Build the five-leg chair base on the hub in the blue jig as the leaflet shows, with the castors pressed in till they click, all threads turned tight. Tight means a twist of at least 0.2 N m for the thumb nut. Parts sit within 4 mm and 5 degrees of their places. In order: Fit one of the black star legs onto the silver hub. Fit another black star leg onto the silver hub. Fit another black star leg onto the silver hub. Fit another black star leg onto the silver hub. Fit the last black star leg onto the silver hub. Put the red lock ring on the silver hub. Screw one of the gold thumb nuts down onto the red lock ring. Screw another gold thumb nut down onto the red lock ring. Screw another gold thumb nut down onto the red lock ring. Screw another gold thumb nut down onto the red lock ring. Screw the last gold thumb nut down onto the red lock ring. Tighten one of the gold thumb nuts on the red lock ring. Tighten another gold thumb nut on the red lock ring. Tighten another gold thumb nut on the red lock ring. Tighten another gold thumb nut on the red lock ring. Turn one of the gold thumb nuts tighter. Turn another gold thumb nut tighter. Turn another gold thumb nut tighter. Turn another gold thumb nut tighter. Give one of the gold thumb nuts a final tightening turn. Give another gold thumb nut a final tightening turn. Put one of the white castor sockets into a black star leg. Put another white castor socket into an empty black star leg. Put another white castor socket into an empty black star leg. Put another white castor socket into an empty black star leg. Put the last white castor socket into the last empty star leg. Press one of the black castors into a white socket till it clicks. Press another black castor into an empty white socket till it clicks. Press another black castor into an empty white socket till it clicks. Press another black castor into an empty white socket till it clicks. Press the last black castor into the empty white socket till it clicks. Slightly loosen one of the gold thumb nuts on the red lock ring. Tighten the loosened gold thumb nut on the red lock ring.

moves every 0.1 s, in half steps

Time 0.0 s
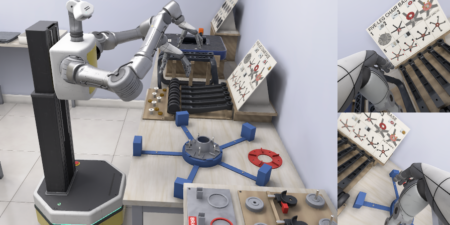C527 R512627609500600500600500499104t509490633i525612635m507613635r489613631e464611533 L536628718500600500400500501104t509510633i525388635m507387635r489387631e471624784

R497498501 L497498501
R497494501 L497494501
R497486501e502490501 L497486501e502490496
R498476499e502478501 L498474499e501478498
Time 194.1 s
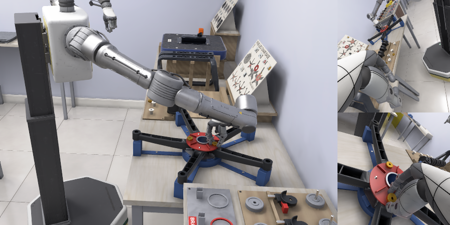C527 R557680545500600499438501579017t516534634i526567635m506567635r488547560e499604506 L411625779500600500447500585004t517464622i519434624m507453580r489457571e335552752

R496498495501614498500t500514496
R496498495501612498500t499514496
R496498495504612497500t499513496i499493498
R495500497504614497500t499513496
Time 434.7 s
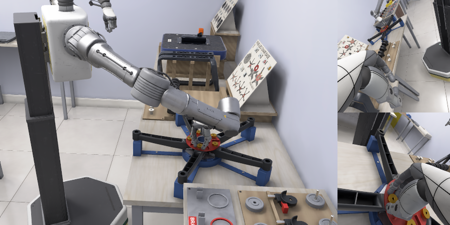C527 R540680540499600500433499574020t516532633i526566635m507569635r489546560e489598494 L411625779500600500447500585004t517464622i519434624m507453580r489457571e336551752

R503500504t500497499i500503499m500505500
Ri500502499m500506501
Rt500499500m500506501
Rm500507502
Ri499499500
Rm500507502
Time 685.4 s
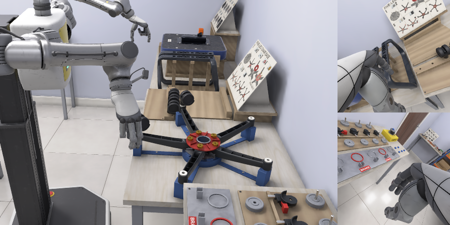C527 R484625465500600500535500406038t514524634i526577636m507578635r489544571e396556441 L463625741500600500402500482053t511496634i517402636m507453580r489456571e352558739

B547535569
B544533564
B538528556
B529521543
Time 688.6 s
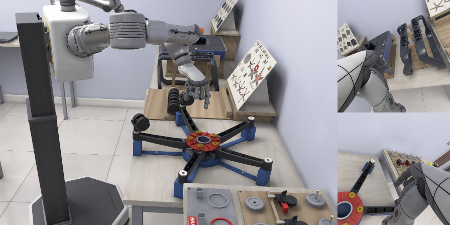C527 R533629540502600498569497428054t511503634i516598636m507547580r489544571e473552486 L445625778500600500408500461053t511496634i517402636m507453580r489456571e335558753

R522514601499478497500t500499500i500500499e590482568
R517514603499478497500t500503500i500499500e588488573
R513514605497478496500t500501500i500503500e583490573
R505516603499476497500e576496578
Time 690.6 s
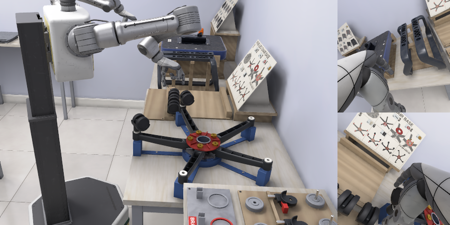C527 R513655641514599499599486496053t511504634i516598636m507547580r489544571e521562581 L445625778500600500408500461053t511496634i517402636m507453580r489456571e335558753

R495562504
R497562496
R497558496
R498546499
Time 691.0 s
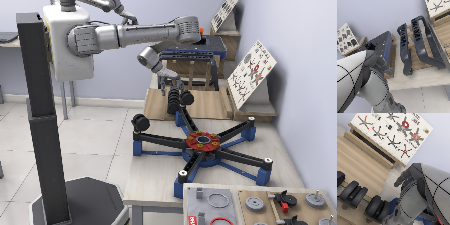C527 R513668642513599499599487497053t511504634i516598636m507547580r489544571e522572584 L445625778500600500408500461053t511496634i517402636m507453580r489456571e335558753

R499534497
R499516497
R499504497
hold
hold
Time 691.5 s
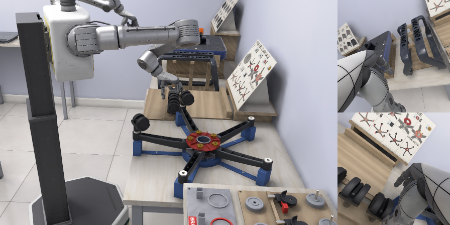C527 R513671642514599500599486497053t511504634i516598636m507547580r489544571e522576585 L445625778500600500408500461053t511496634i517402636m507453580r489456571e335558753

hold
hold
hold
R500498496
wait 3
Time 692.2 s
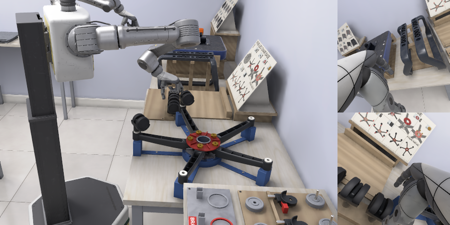C527 R513671642514599500599486497053t511504634i516598636m507547580r489544571e522576585 L445625778500600500408500461053t511496634i517402636m507453580r489456571e335558753

R498514499
R498530499
R497538496
R497538496
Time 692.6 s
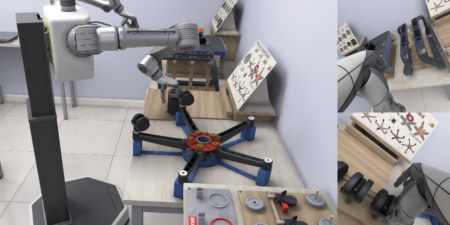C527 R513678642513599499599487497053t511504634i516598636m507547580r489544571e522580586 L445625778500600500408500461053t511496634i517402636m507453580r489456571e335558753

R497538496
R499536497
R499530497
R498522499
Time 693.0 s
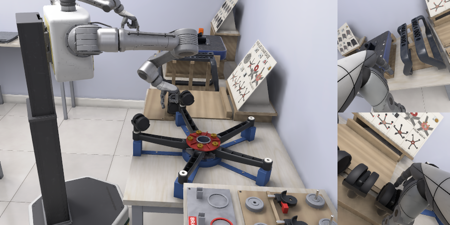C527 R513685642514599500599486497053t511504634i516598636m507547580r489544571e521586588 L445625778500600500408500461053t511496634i517402636m507453580r489456571e335558753

R498510499
R499502497
hold
Rm500500501
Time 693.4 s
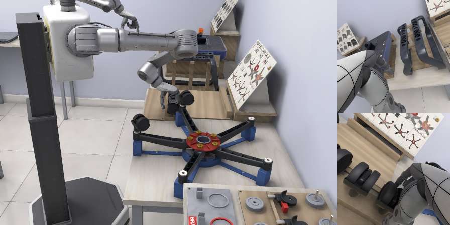C527 R513686642514599500599486497053t511504634i516598636m507547579r489544571e521587588 L445625778500600500408500461053t511496634i517402636m507453580r489456571e335558753

hold
Ri500499500
Rt500503500i500496500
hold
Ri500496500
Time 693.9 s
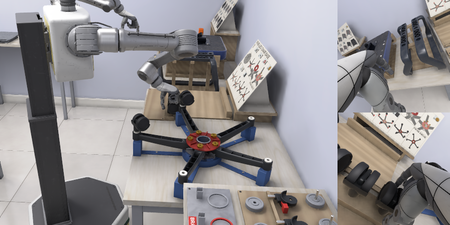C527 R513686642514599500599486497049t511505634i516595636m507547580r489544571e521587588 L445625778500600500408500461053t511496634i517402636m507453580r489456571e335558753

Rt500503500i500495500
hold
Rt501503500i500501500
Ri500502500
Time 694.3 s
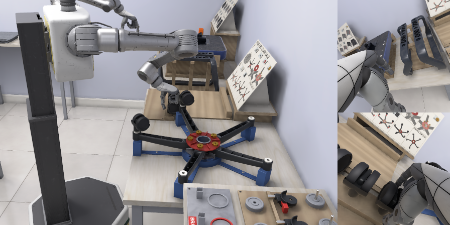C527 R513686642514599500599486497045t512509634i516592636m507547580r489544571e521587588 L445625778500600500408500461053t511496634i517402636m507453580r489456571e335558753

Rt501503500
hold
hold
Rt500502500
hold
Rt500502500
hold
hold
Rt500501500
Rt500502500
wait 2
Rt500501500
Rt500501500
hold
Rt500501500
hold
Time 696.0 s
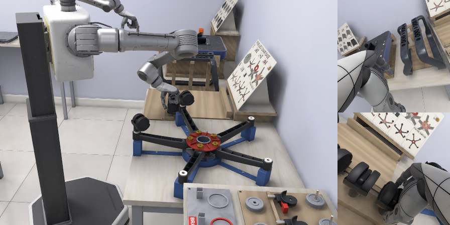C527 R513686642514599500599486497039t513515634i516593636m507547580r489544571e521587588 L445625778500600500408500461053t511496634i517402636m507453580r489456571e335558753

Rt500501500
Rt499500500i500497500
Rt500513498i501484499m500500498r500500498
Rt502528494i503469495m500500497r500500497
Rt503539488i504460489m500500497r500500497
R499496497t503537489m500500497r500500497
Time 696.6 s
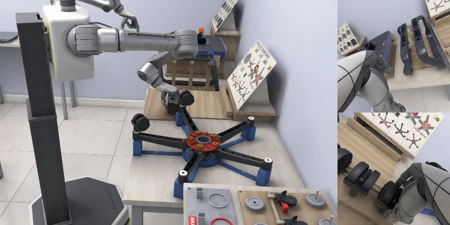C527 R513686642513599500599487497029t514520634i517583635m507547577r489544568e521587588 L445625778500600500408500461053t511496634i517402636m507453580r489456571e335558753

R499476497t504540487i504462488m500500497r500500497
R499452497499500497500t504540487m500500497r500500497
R499424497t504540486m500500497r500500497
R501406498t504540486m500500497r500501497
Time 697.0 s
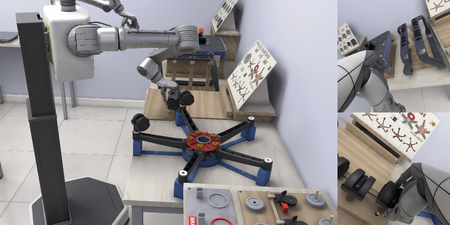C527 R512680642514599499599486497028t514521634i517583635m507547574r489544565e522581587 L445625778500600500408500461053t511496634i517402636m507453580r489456571e335558753

R500398500t504540486m500500497r500501497
R498396499t504539487m500500497
R499396497t504539487m500500497r500501498
R501398494t504539487m500501497
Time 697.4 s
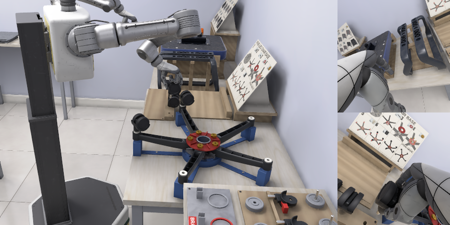C527 R513655642515599500599485497028t514521634i517583635m507547570r489545562e521564582 L445625778500600500408500461053t511496634i517402636m507453580r489456571e335558753

R510404482t504539486r500501499
R522416464501502503500t504539486r500501499
R541444438500504504500t504539486
R555474416500506504500t504539487
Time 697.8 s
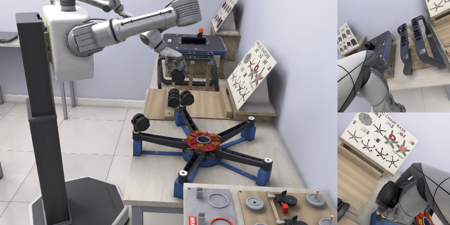C527 R516639637514599500599486496029t514521634i517583635m507548568r489546560e519551567 L445625778500600500408500461053t511496634i517402636m507453580r489456571e335558753

R563492407501508503500t504539487
R563498407501508503500t504539487e483494395
R562498408499506502500t504539487e477492396
R563496407499506502500t504539487e470496397
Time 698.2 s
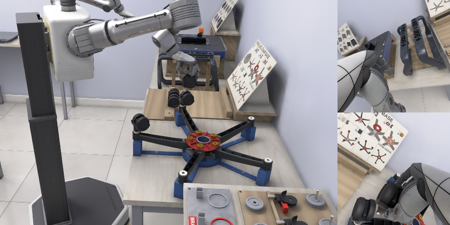C527 R532638615511599499599489491029t514521634i517583635m507548568r489546560e516549543 L445625778500600500408500461053t511496634i517402636m507453580r489456571e335558753

R562498404501508503500t504539487e465502401
R564498405501508503500t504539487
R564498405501508503500t504539487
R563498407501508503500t504539487
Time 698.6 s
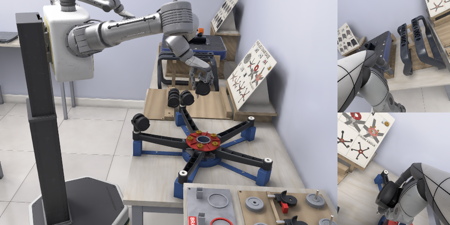C527 R545638595508600499599492485029t514521634i517583635m507548568r489546560e508550522 L445625778500600500408500461053t511496634i517402636m507453580r489456571e335558753

R563498407501506503500t504539487
R563496407501506503500t504539487
R561496406501508503500t504539487e465502451
R562498404502508501500t504539487e468502459
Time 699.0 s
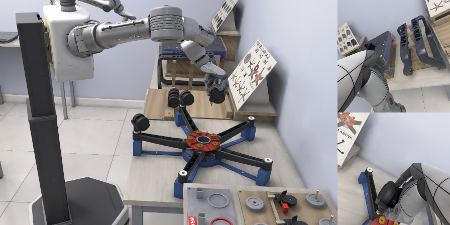C527 R559638575505600499598495480029t514521634i517583635m507548568r489546560e499551509 L445625777500600500408500461053t511496634i517402636m507453580r489456571e335558753

R562498408502506501500t504540487
R562498408501506503500t504539487
R563496407499508502500t504539487
R563496407500508500500t504539487
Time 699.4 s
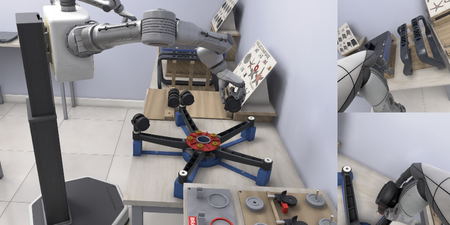C527 R573638556502600499597498475029t514521634i517583635m507548568r489546560e494553502 L445625777500600500408500461053t511496634i517402636m507453580r489456571e335558753

R563498407502508501500t504540486
R562498408502506501500t504540486
R563496407502506501500t504539487e506510501
R562496408502508501500t504539487
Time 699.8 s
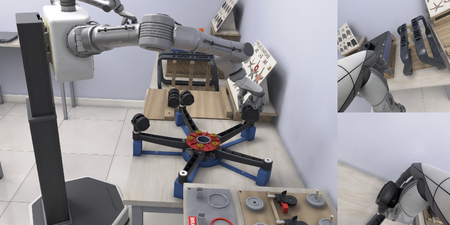C527 R587638536500600500596500471029t514521634i517583635m507548568r489546560e493556500 L445625777500600500408500461053t511496634i517402636m507453580r489456571e335558753

R562496408502508501500t504539487
R561500410499506502500t504540486
R560504412499506502500t504540486
R555512421500506500500t504539487
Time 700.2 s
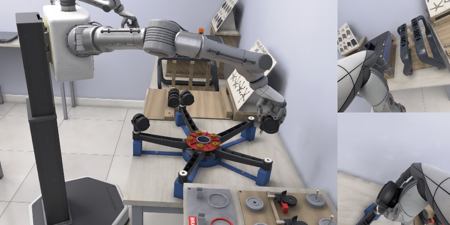C527 R601638516497600500594503466029t514521634i517583635m507548568r489546560e498561502 L445625777500600500408500461053t511496634i517402636m507453580r489456571e335558753

R539532442501506498500t504539487
R523550467501504498500t504539486
R509556487t504540486
R501554498t504540486
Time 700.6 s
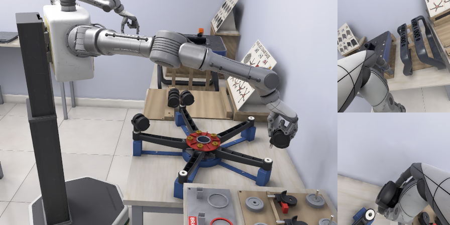C527 R607648507497600501593504463029t514521634i517583635m507548568r489546560e502570506 L445625777500600500408500461053t511496634i517402636m507453580r489456571e335558753

R498544504t504539487
R496534503t504539487
R496518503t504539486
Rt504540486
